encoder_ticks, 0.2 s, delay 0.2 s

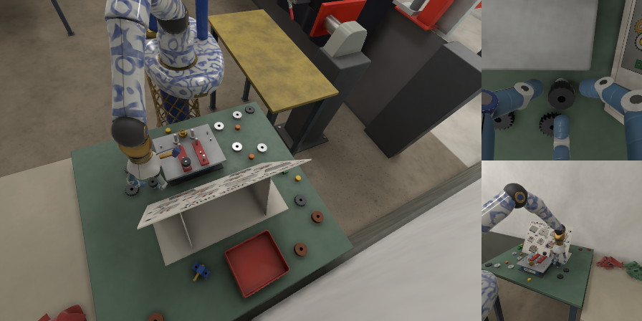R joints 29 46 4 85 -5 48 6, 541 -238 43, 0 -1 -100, 88 -48 0, 43, tips 0 -29 147, 25 14 147, -25 14 147. Torso joints 574. Base. Camera 914 -191 725, -42 31 -85, 42 90 12
2376,2574,2096,3018,1993,2599,2118,43,0,-29,147,25,14,147,-25,14,147,574,0,0,2048

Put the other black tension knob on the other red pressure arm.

2375,2586,2094,3019,1993,2586,2119,26,0,-21,147,17,10,147,-18,10,147,574,0,0,2048
